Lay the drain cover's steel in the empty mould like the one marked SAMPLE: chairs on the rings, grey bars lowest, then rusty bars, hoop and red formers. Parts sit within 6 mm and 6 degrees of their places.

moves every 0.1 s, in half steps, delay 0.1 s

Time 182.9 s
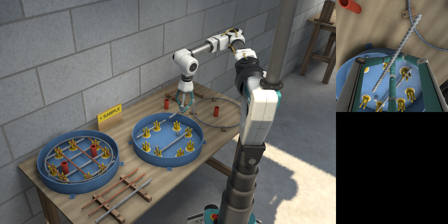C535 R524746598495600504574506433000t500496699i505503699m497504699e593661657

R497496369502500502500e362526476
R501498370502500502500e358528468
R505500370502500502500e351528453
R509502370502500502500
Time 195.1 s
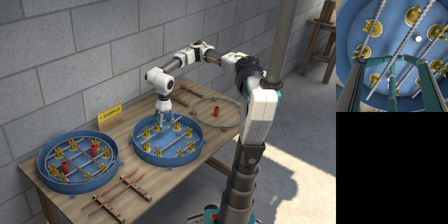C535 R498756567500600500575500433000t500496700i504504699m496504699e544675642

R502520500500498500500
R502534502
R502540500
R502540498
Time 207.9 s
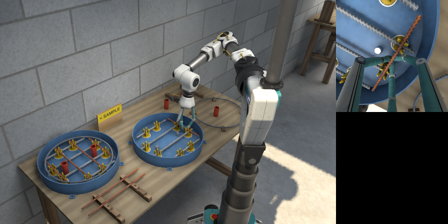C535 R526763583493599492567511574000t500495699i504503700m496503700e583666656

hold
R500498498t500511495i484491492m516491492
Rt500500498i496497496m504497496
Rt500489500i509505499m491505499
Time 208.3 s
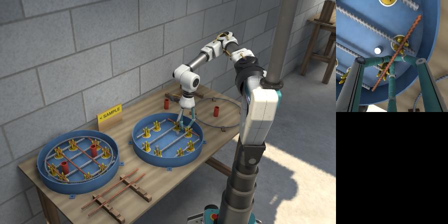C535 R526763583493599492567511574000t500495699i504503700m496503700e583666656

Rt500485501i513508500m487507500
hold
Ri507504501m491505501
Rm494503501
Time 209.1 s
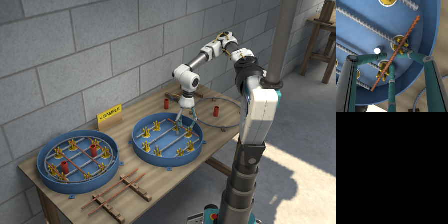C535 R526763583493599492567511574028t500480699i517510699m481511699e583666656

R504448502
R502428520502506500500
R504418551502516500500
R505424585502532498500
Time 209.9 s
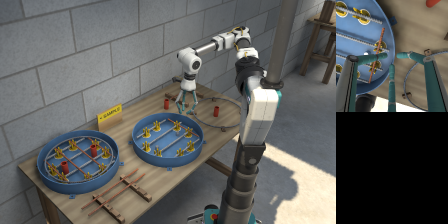C535 R527745602492600495584509554028t500480699i517510699m482510699e604658656

R505492623502570496500
R505494625503572494500
R503496625501572494500e533494493
R503496625500572496500e527498492
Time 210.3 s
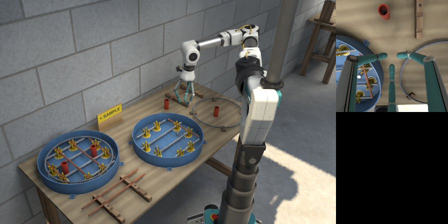C535 R527744625494600499599506513028t500480699i517510699m482510699e614654654

R505498625500570496500e514502495
R507502627500570496500
R503502627500570496500
R505508627500566496500
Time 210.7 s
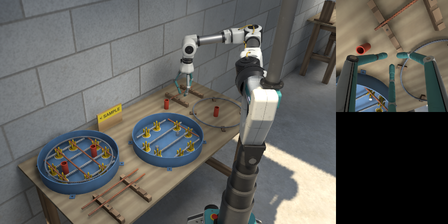C535 R528744648497600500595503470028t500480699i517510699m482510699e618654653

R505514627500558496500
R504526615500544498500
R504542591500528498500
R503542556
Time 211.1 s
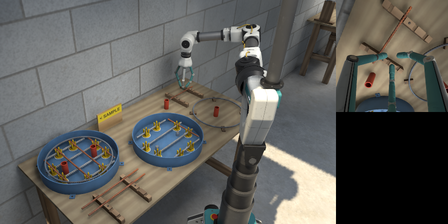C535 R529746671500600499578500437028t500480699i517510699m482510699e615654654

R502524526502504500500
hold
hold
hold
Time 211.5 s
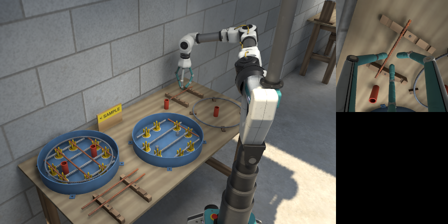C535 R529752678500600500574500433028t500480699i517510699m482510699e612655654

R500498496
hold
hold
R500498496
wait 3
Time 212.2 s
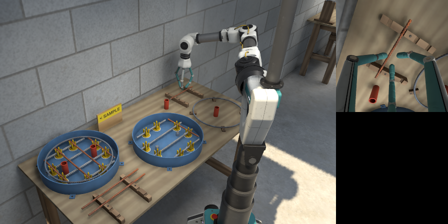C535 R529752678500600500574500433028t500480699i517510699m482510699e612655654

R500514496
R501532494e490516503
R501552494e482518504
R500558496
R500554500
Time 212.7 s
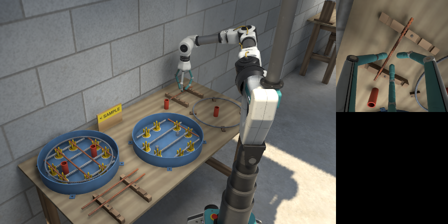C535 R528757678500600500574500433028t500480699i517510699m482510699e611656655

R498540502
R496522502
hold
hold
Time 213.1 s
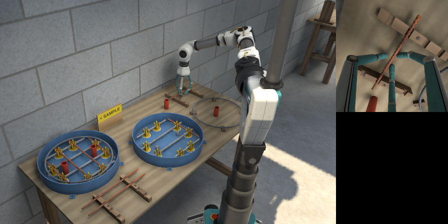C535 R528766678500600500574500433028t500480699i517510699m482510699e607658655

R502496498
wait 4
R502494498
hold
hold
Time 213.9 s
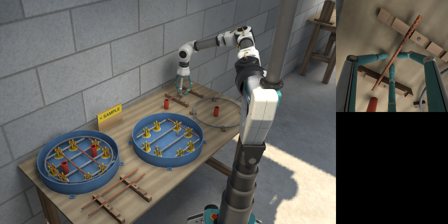C535 R528766678500600500574500433028t500480699i517510699m482510699e607658655

hold
Rt500502500i498499500m502499500
Rt500505500i496497500m504498500
Rm504498500
Rt500505500i496497500m504498500
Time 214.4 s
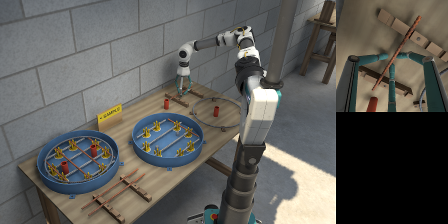C535 R528766678500600500574500433020t500484699i514508699m485509699e607658655

Rt500505500i496498500m504498500
Ri496498500m504498500
Rt500505500i496498500m504498500
Rt500505500i496498500m504498500
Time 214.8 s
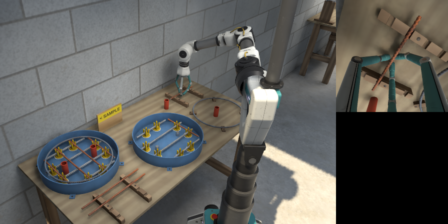C535 R528766678500600500574500433011t500489699i510506699m489506699e607658655

Rt500505500i496498500m504497500
Rt500505500i496498500m504497500
Rt500504500i496498500m504497500
Ri496497500m504497500
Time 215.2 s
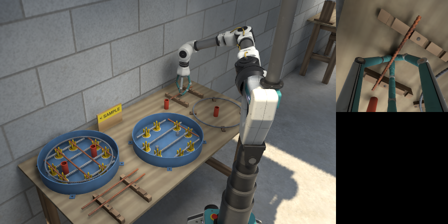C535 R528766678500600500574500433001t500494700i506504700m494504700e607658655

Rt500504498i496497498m504497498
Rt500509496i490493495m510494495
Rt500514494i484490491m516490491
Rt500514494i483490491m517490491
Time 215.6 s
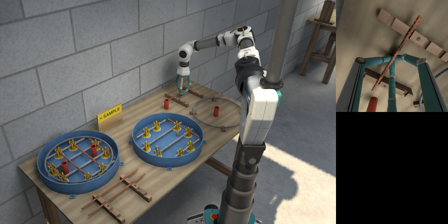C535 R528766678500600500574500433000t500495699i505503699m495503699e607658655

R502494496
R502480496m516490492
R500462496i484490492
R497436484
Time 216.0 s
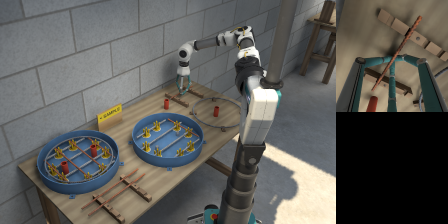C535 R528764678500600500574500433000t500496699i504503699m496503699e608657655

R493420465500496500500
R484418434502488502500
R474430407502482502500
R467450389502472500500
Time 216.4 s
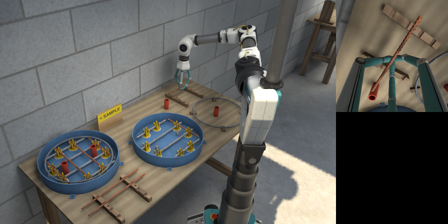C535 R526752671499600501577501436000t500496699i504503699m496503699e611655655

R464466380500466500500e482508504
R464478378500460502500e473514506
R466484379500458502500
R466490379500456502500
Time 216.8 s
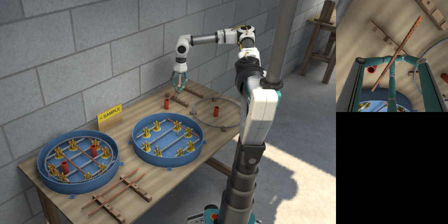C535 R518746648498600501590503457000t500496699i504503699m496503699e607657655

R468496379500456502500
R466498381500454502500
R468498381500454504500
R466496381500456504500
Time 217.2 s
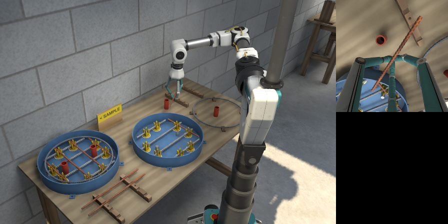C535 R513746630497600501598503480000t500496699i504503699m496503699e600658656

R466496381500456504500
R466496381500456504500
R466498381500456504500
R468498381498456502500
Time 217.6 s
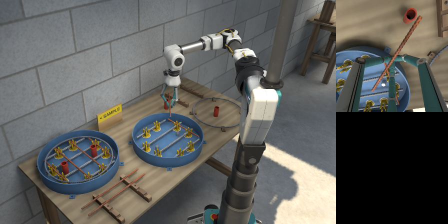C535 R506746607494600500599506510000t500496699i504503699m496503699e583663656

R468498381498456502500
R466496383498454502500e403518480
R466496383500454504500
R466496383500456504500
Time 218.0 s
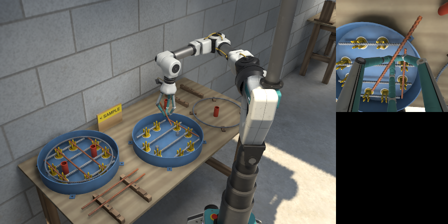C535 R500746588494600497594507534000t500496699i504503699m496503699e569667654

R466498381498456504500
R466498381498456504500
R466500381498458504500
R464504378498462504500
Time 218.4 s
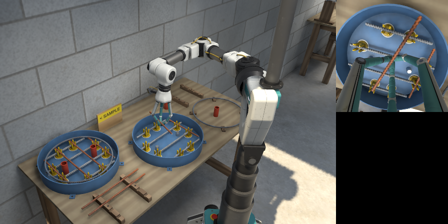C535 R494746567493600495581509558000t500496699i504503699m496503699e550670646

R464510376498468502500
R466518381498476502500
R469528393500482502500e420522427
R478536424e448520447
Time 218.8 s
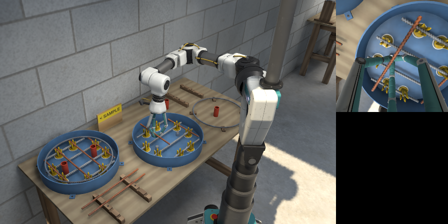C535 R488749546493599493569510572000t500496699i504503699m496503699e531675633

R490540455e475518470
R498530482
hold
R502502498
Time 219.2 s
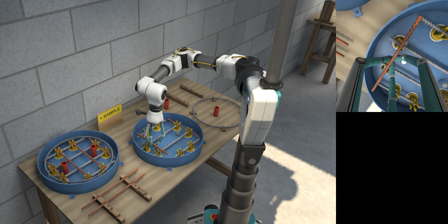C535 R485755538493599493567510574000t500496699i504503699m496503699e524678625

hold
hold
hold
R502506498500498500500
R502516498
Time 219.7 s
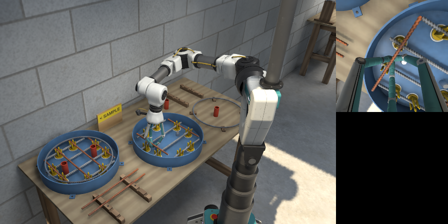C535 R485755538492599492567511574000t500496699i504503699m496503699e524678626

R502528500
R502532498
R502530498
R502524496
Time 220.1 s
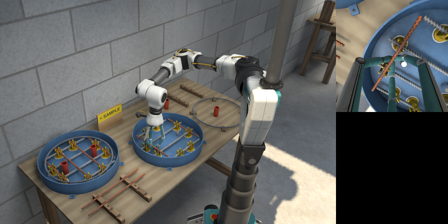C535 R485760539493599492566511574000t500496699i504503699m496503699e525680626

hold
R502504498
hold
hold
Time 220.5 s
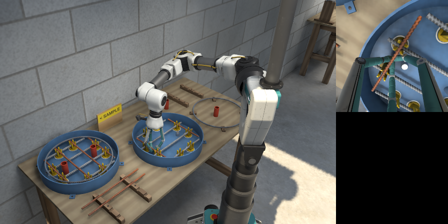C535 R485763538493599492566511574000t500496699i504503699m496503699e525682625

hold
hold
R502500498
hold
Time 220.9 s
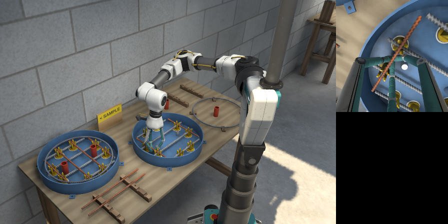C535 R485763538493599492566511574000t500496699i504503699m496503699e525682625

hold
hold
Rm516490493
Rt500506497i491494495m509494495
Rt500493500i504501499m496502499
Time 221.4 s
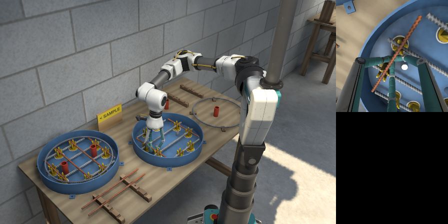C535 R485764538493599492566511574000t500496699i504503699m496503699e525682625

Rt500485501i512506501m488507501
Rt500485501i513507501m487507501
hold
hold
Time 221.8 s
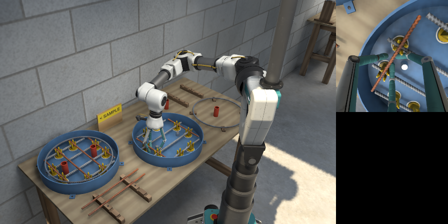C535 R485764538493599492566511574025t500480699i516509699m484510699e525682625

Rm497501500
hold
R504492500
R506484503m499500501
R506462501
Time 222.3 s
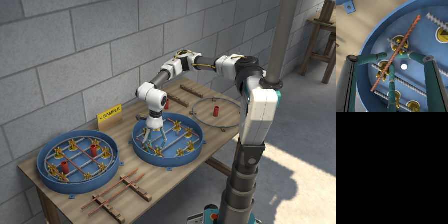C535 R485763539493599492566511574029t500479699i518510699m481511699e525682625

R503440494500496500500m501499500
R488422471502486498500
R475418446502472498500
R459432416504452498500
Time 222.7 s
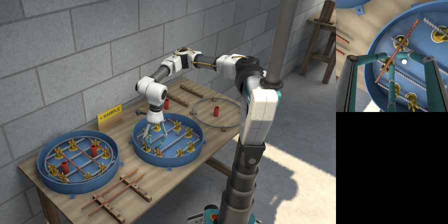C535 R484751535494599492560510579028t500479699i518510699m482510699e521677623

R450450399504436498500
R449468391506424499500
R448480387506420499500
R448488387506420501500
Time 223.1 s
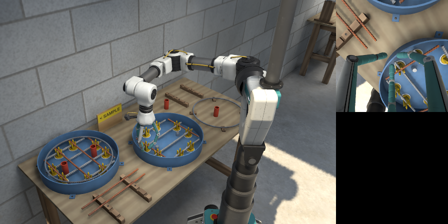C535 R475744517499600494522506597028t500479699i518510699m482510699e508674604

R448492387504420500500
R447496389504418500500
R447500389504418502500
R447504389504418504500
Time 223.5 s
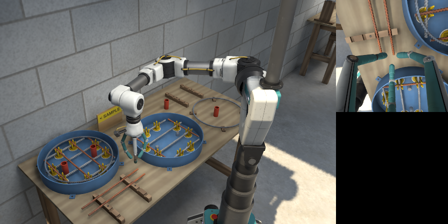C535 R467744500502600496479504598028t500479699i518510699m482510699e501673587

R448506387504420504500
R448512387504426504500
R449520391504438504500
R459536412502456504500
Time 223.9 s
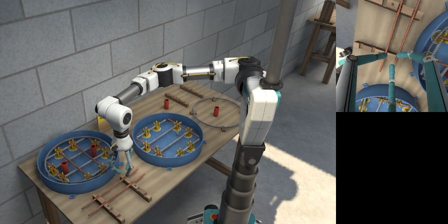C535 R457746480502600500437501578028t500479699i518510699m482510699e497671563

R473544439500476504500
R487534469
R495516488
hold
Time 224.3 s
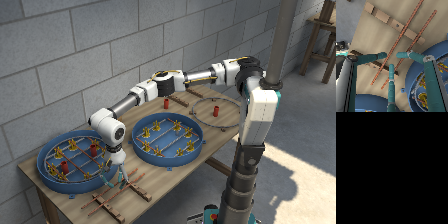C535 R452752470501600500426500567028t500479699i518510699m482510699e498673547

hold
hold
R502516498
R504534498
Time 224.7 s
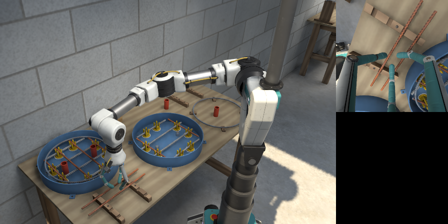C535 R452753470500600500426500567028t500479699i518510699m482510699e498673547

R504554498500498500500
R504560498
R504554496
R509540493
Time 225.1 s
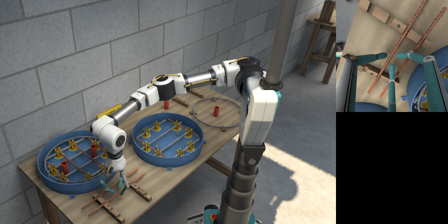C535 R453763470500600500426500567028t500479699i518510699m482510699e499679546

R506522495
hold
R502502498
hold
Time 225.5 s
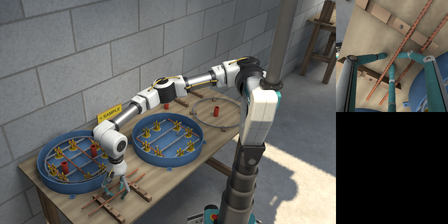C535 R453766469500600500426500567028t500479699i518510699m482510699e499680545

hold
Rt500503500i498499500m502499500
Rt500505500i496498500m504498500
Ri496498500m504498500
Rt500505500i496498500m504498500
Rt500505500i496498500m504498500
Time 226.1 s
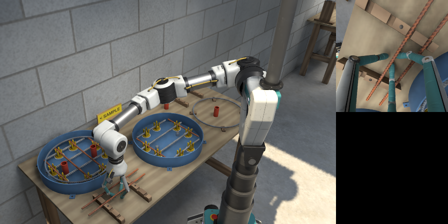C535 R453766469500600500426500567020t500484699i515508699m485508699e499681545

Rt500505500i496498500m504498500
Rt500505500i496498500m504498500
Rt500505500i496498500m504498500
Rt500505500i496498500m504498500
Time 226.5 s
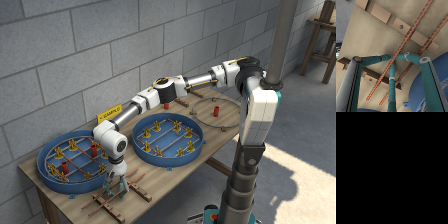C535 R453766469500600500426500567009t500490699i510506699m490506699e499681545

Rt500505500i496498500m504498500
Rt500504500i496497500m504497500
Ri496497500m504497500
R502496498t500503499i497498499m503498499
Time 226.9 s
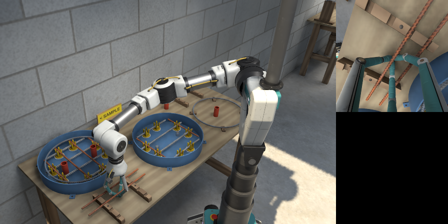C535 R453766469500600500426500567000t500495700i506504700m494504700e499681545

R502480498t500508497i491494496m509495496
R504462502502502500500t500514495i485491493m515491493
R511434513502506500500t500516493i482489491m518489491
R520416530500512500500
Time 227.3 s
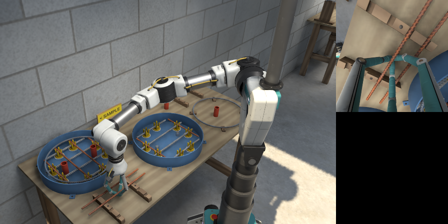C535 R453764470500600500426500567000t500496700i505504700m495504700e499679546

R533418555500524500500
R544434574500534500500
R547456582500542500500
R545470578500546498500
